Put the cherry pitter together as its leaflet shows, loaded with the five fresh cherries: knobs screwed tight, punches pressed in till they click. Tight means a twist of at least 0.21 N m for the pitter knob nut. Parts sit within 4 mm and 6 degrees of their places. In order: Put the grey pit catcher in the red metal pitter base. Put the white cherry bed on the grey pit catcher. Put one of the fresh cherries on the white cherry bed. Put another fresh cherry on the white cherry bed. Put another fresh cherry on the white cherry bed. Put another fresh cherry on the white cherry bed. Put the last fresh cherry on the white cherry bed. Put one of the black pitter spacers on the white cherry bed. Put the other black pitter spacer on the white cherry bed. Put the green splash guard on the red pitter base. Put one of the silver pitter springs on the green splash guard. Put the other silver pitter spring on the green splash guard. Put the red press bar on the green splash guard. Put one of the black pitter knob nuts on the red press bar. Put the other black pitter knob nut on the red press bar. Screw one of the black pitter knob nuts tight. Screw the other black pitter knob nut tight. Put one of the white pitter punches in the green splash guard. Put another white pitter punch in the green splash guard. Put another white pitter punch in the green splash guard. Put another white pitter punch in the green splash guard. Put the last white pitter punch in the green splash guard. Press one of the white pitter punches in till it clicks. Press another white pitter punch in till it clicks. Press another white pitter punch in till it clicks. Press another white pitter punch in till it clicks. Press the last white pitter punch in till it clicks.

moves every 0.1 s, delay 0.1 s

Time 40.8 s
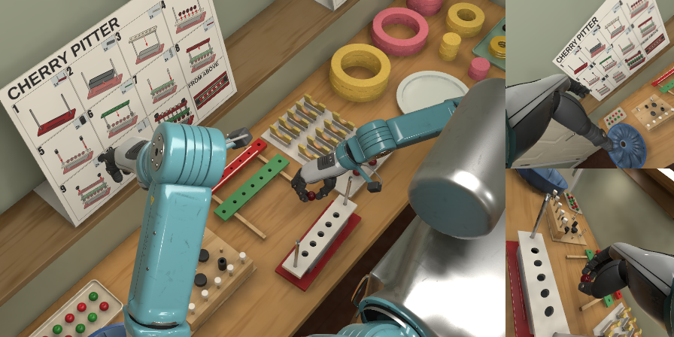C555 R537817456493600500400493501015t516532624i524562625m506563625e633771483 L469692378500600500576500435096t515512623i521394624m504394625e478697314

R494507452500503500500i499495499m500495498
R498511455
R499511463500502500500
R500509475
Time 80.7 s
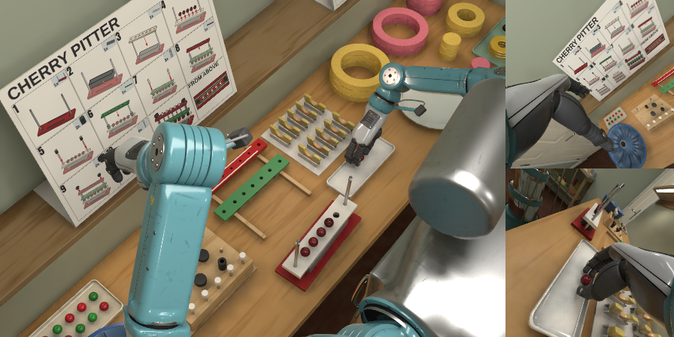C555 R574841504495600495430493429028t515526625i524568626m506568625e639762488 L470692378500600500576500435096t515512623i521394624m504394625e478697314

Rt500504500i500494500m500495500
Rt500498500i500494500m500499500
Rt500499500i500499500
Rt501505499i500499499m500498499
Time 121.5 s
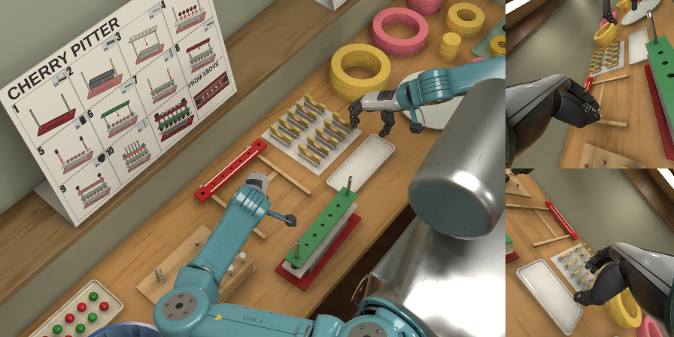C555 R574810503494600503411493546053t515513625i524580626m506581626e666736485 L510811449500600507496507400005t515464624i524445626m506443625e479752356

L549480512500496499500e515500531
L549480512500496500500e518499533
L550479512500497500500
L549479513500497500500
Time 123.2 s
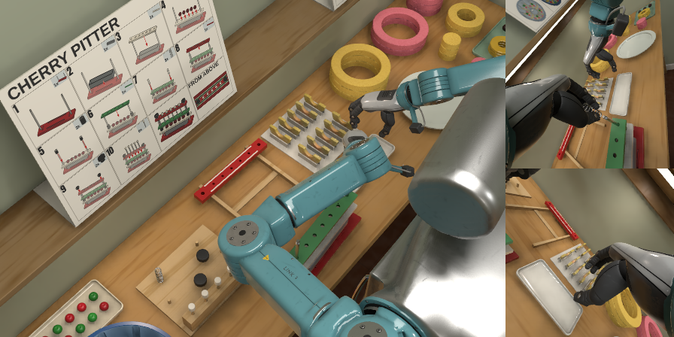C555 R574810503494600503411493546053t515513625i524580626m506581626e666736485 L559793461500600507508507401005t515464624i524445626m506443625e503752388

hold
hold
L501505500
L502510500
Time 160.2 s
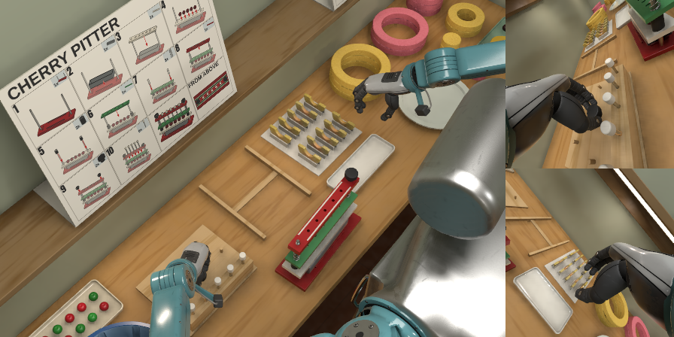C555 R575795503494600503412493546041t515519625i524575625m507575626e669728484 L475830416501600508485508401022t515474624i524436625m507436625e477758324

L528458502t501485496m499507497
L537463503
L542467504
L545471504
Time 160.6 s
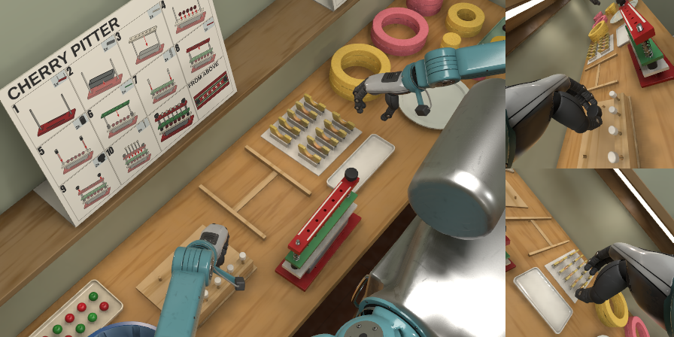C555 R575795503494600503412493546041t515519625i524575625m507575626e669728484 L488813417501600508484508402022t515473624i524436625m506436625e475750321

L546472504
L546473505
L547474505
L547477505
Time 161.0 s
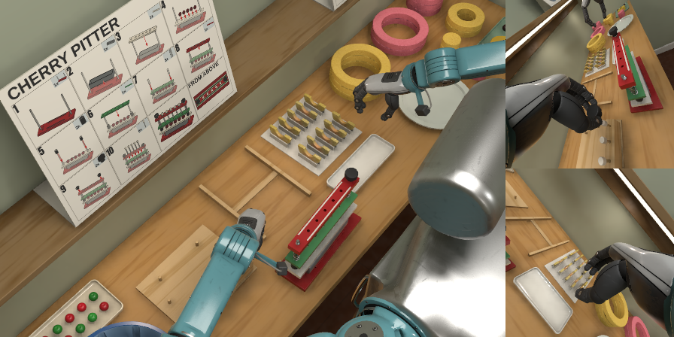C555 R575795503494600503412493546041t515519625i524575625m507575626e669728484 L507801419501600508485508401022t515473624i524436625m506436625e474750324

L546482504
L539489503
L528496502
L516500501
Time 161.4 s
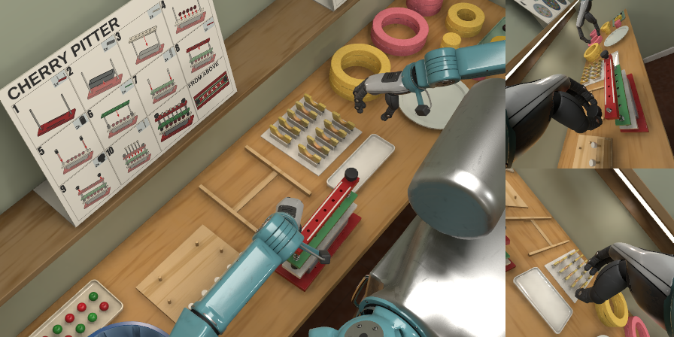C555 R575795503494600503412493546041t515519625i524575625m507575626e669728484 L525794421501600508485508401022t515473624i524436625m506436625e475753334

L508500501
L503500500
hold
hold
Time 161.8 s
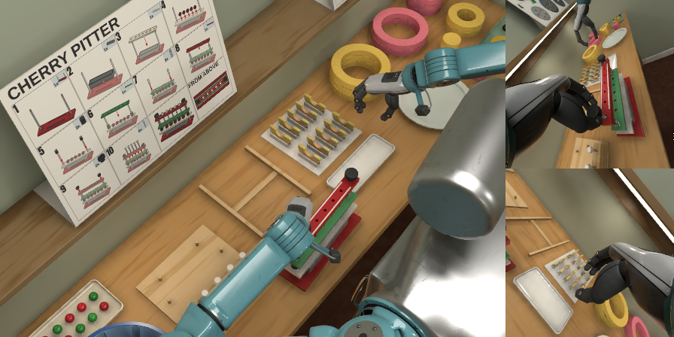C555 R575795503494600503412493546041t515519625i524575625m507575626e669728484 L528794421501600507484507401022t515473624i524436625m506436625e476755338

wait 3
L501505500
L502509500
L502509500
L501507500
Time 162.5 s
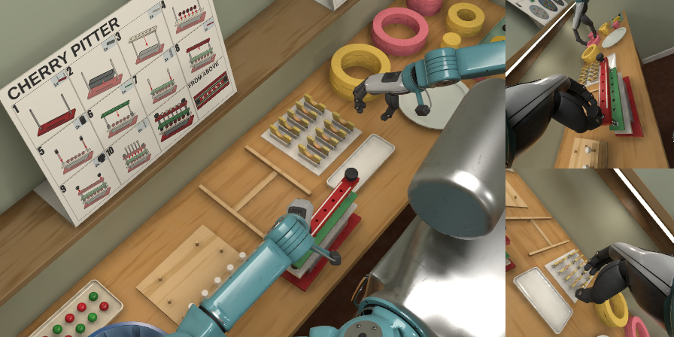C555 R575795503494600503412493546041t515519625i524575625m507575626e669728484 L528797421501600507484507402022t515473624i524436625m506436625e477756337

L500507500e500499499
L500507499e500499499
Le501501499
L500504499499500500500
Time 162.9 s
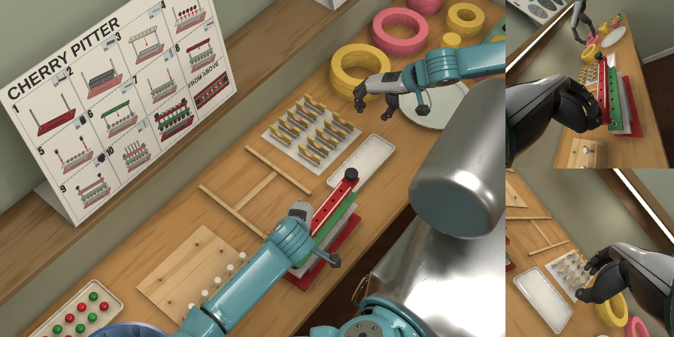C555 R575795503494600503412493546041t515519625i524575625m507575626e669728484 L528799421501600508484508402022t515473624i524436625m506436625e477757337

L500502499
hold
hold
Lt501493498i499504499m500504499
Lt500501500i500501500m500501500
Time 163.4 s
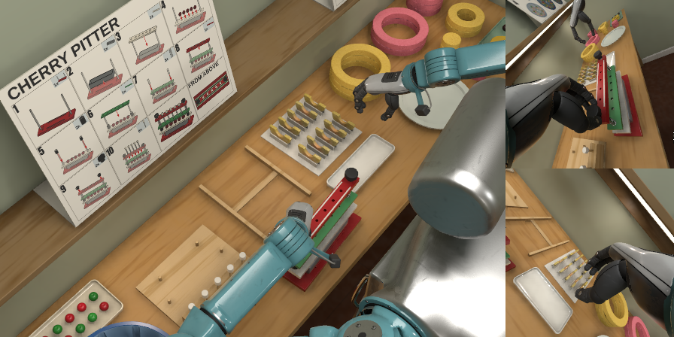C555 R575795503494600503412493546041t515519625i524575625m507575626e669728484 L528800421501600507484507402022t515473624i524436626m506436625e477757337

L501500499i500499500m500499500
Lt500502500i500499499m500499499
Lt500502500i500498499m500498499
Lt500503500i500498500m500498500
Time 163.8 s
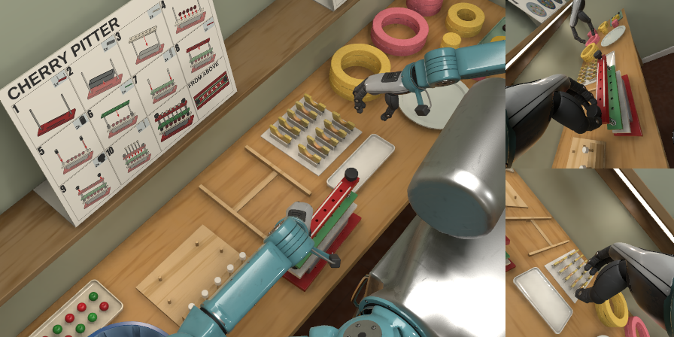C555 R575795503494600503412493546041t515519625i524575625m507575626e669728484 L528800421501600507484507401025t514474624i524434626m506433625e477757337

L500500499t500505500i500492500m500494500
Lt501504500i500493500m500493500
Li500495500m500495500
Lm500499500
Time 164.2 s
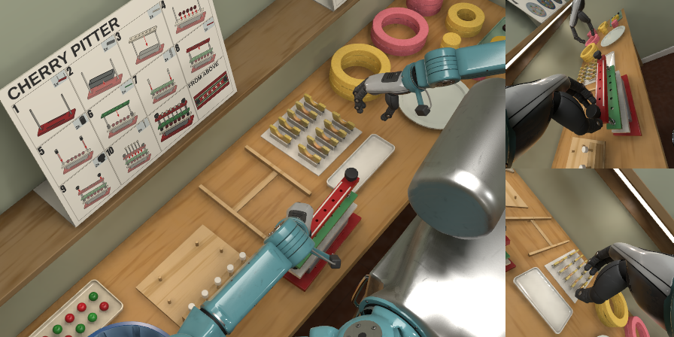C555 R575795503494600503412493546041t515519625i524575625m507575626e669728484 L528800421501600507484507402035t514478624i524428625m506428625e477757337

L500499500
L500497500
L500493500
L500487500
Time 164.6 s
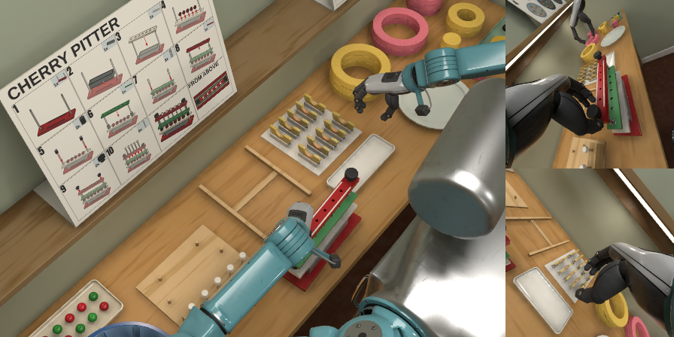C555 R575795503494600503412493546041t515519625i524575625m507575626e669728484 L528799421501600507484507401038t515479624i524426625m506427625e477757337

L500485500
L500486501
L500491500
hold
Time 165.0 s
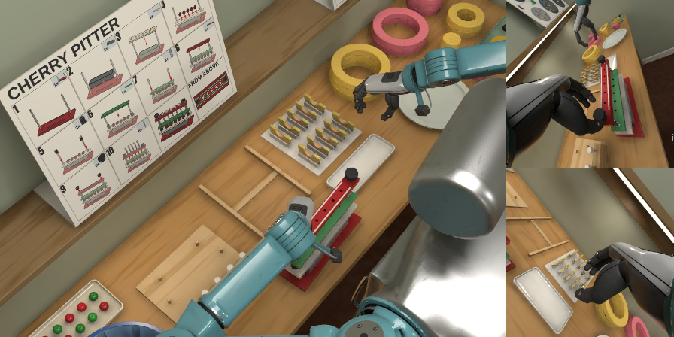C555 R575795503494600503412493546041t515519625i524575625m507575626e669728484 L528793421501600507484507402038t515479624i524426625m506427625e476754338

hold
hold
R500498500 L500498500
R500493500e501493499 L500493500e504500498
R500485500e501486499 L500485500e507498497
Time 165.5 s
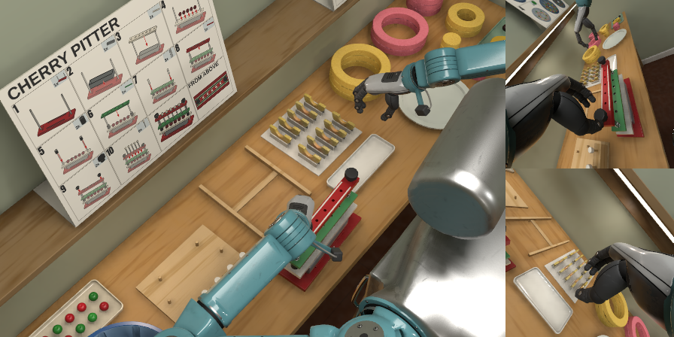C555 R575795503494600503412493546041t515519625i524575625m507575626e669728484 L528792421501600507484507401038t515479624i524426625m506427625e476754338

R500478500e501481499 L500478500e508493497
R500473499e502479499 L500473500e507489498
R500473500e502478499 L500474500e506486499
R500476500e501480499 L500477500e505485499
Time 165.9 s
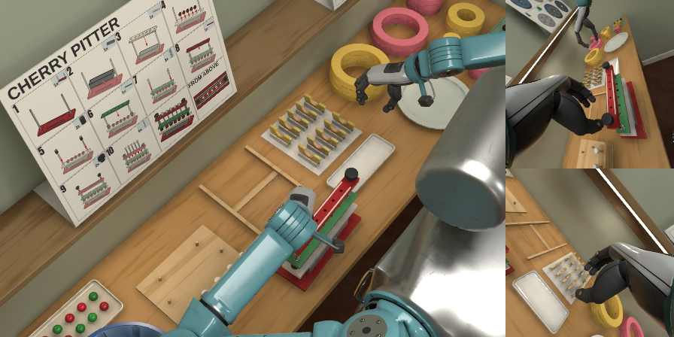C555 R575786503494600503412493546041t515519625i524575625m507575626e669721483 L528783421501600507484507402038t515479624i524426625m506427625e479751337

R500479500e501482499 L500480500e505486498
R500481500e501483499 L500480500e505486498
R500482500e500483499 L500481500e505486498
R500480501e500482499 L500480500e505486499
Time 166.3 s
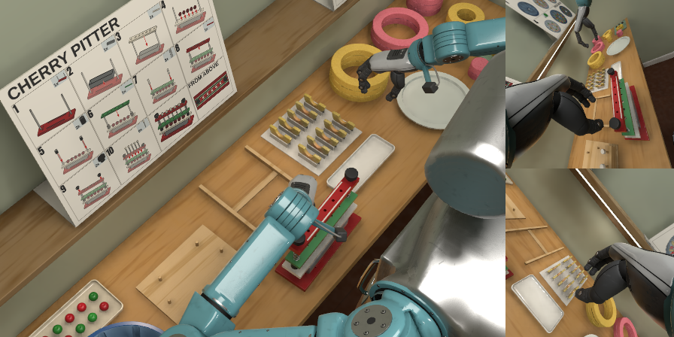C555 R575777502494600503412493546041t515519625i524575625m507575626e670713483 L528774420501600507484507402038t515479624i524426625m506427625e481745337

R500480501e501482499 L500480500e506487499
R500484500e500484499 L500483500e507489497
R500491500e500489500 L500491500e507494497
Le505500498
